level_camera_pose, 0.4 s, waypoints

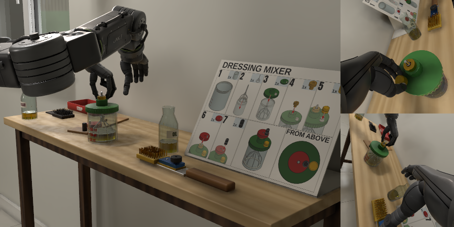R -103 184 1166, 1 100 10, 5 -10 99, 81, tips 13 -25 94, 17 104 95, 3 104 96, -11 105 93, -24 99 76. L -217 257 1458, 0 100 -1, -99 0 15, 16, tips 13 -25 104, 20 -53 105, 5 -54 105, -9 -36 47, -18 -35 43. Base. Camera 394, 0 21 98, 100 -1 0
R474546541501600510505490599081t500500500i500500500m500500500r500500500l500500500 L446564614500600499401500515016t500500500i500500500m500500500r500500500l500500500 B500500500

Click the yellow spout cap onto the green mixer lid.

R474546541501600509506491599081l500501499 L446564614500600500401500514001t501484495i499509497m500508497
